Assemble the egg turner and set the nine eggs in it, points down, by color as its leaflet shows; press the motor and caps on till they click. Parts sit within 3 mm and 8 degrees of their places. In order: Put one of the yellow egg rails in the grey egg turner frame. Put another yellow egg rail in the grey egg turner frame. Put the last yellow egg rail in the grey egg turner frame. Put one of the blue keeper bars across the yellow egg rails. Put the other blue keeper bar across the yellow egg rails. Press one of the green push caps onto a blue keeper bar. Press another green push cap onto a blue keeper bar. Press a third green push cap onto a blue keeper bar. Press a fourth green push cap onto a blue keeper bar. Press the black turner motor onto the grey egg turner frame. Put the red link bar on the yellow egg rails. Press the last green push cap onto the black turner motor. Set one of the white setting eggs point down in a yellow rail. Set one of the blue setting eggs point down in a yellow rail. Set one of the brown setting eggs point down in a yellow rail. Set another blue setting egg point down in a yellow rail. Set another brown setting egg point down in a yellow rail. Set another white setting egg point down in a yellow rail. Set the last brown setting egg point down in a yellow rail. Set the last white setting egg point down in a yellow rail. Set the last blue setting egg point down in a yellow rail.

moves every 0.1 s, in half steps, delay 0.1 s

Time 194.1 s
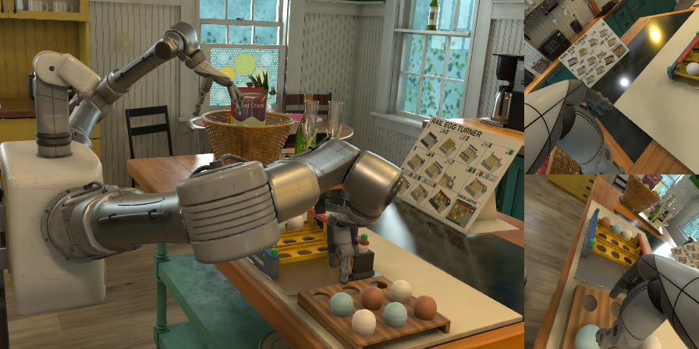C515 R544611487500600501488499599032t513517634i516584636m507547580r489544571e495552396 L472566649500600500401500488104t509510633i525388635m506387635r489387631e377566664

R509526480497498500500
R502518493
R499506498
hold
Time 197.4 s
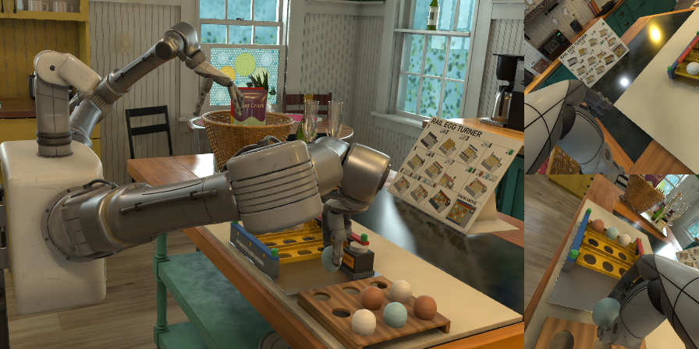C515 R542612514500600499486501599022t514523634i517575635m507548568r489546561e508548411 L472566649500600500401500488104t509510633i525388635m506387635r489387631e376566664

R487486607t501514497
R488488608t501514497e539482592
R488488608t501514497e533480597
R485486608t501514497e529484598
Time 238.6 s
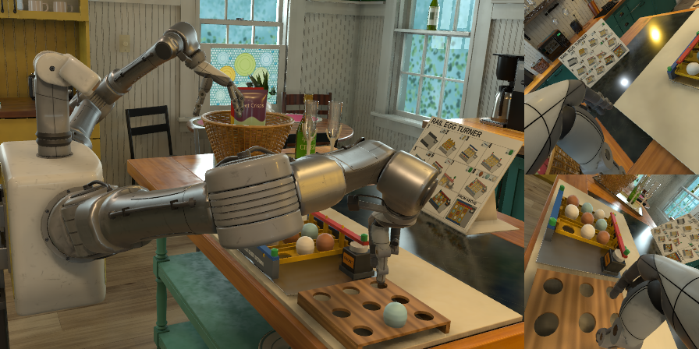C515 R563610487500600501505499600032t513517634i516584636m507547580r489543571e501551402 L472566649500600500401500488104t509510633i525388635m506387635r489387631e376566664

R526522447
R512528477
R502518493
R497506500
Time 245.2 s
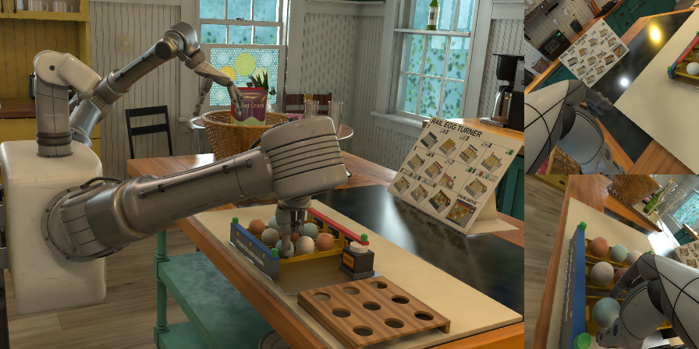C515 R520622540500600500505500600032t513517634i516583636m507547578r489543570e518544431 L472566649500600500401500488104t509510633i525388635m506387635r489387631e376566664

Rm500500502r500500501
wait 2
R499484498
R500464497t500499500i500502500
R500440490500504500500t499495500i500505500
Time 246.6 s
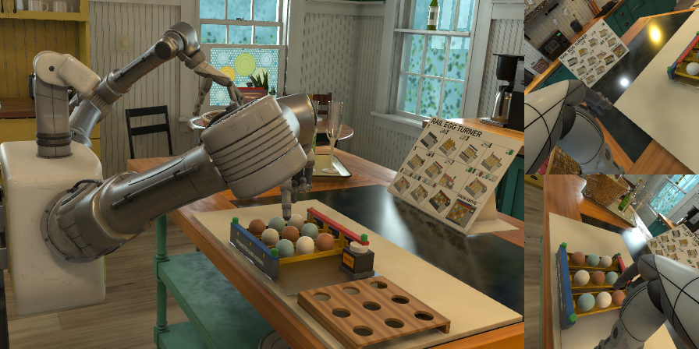C515 R520590522500600501525499597064t510496634i516606635m507547580r489543571e500537410 L472566649500600500401500488104t509510633i525388635m506387635r489387631e377566664

R500472472498508501500
R501486486
hold
R499498498
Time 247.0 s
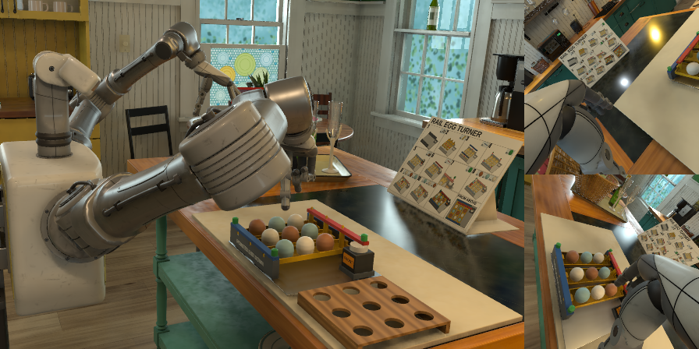C515 R520584516500600501531500595074t509490633i516612634m507547580r489543571e496538405 L472566649500600500401500488104t509510633i525388635m506387635r489387631e377566664

hold
hold
hold
hold
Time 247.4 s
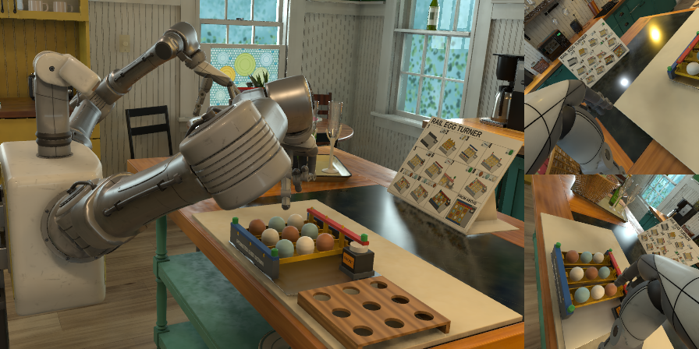C515 R520584516500600500531500595074t509490633i516612634m507547580r489543571e496538405 L472566649500600500401500488104t509510633i525388635m506387635r489387631e377566664

hold
hold
hold
hold
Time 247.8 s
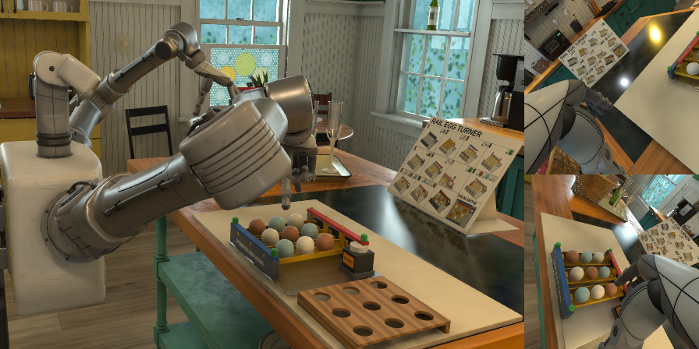C515 R520584516500600500531500595074t509490633i516612634m507547580r489543571e496538405 L472566649500600500401500488104t509510633i525388635m506387635r489387631e377566664

hold
hold
hold
hold
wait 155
done
